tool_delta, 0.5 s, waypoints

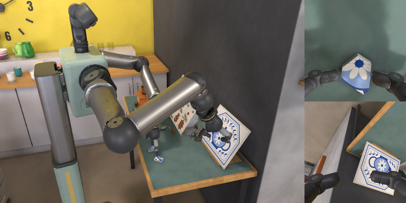R 239 561 805, 36 88 30, -77 10 63, 41, tips 0 -30 130, 23 100 132, 0 28 131, -23 102 129. L -13 894 1203, -1 100 2, 24 2 -97, 43, tips 0 31 129, 23 -102 129, 0 -29 130, -23 -103 129. Base. Camera 903, -1 44 90, 100 3 0

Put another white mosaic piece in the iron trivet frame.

R500500500500500500499t500500500i500503497m500500500r500500500 L500501503500500500478t500496500i500500500m500507500r500500500 B500500500
